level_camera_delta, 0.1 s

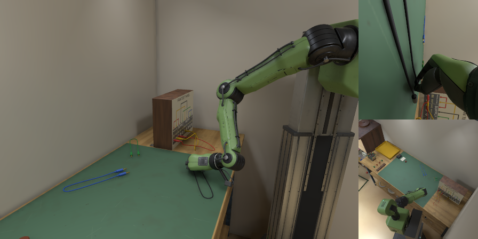R 62 469 849, -16 56 81, -98 -15 -10, 0, tips 11 37 124, 16 58 126, 6 44 71, -10 40 63. Base. Camera 478, 0 28 96, 100 -1 0

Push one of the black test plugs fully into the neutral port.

R500502501500500500500t505514496i503485495m500500497r500500497 B500500500
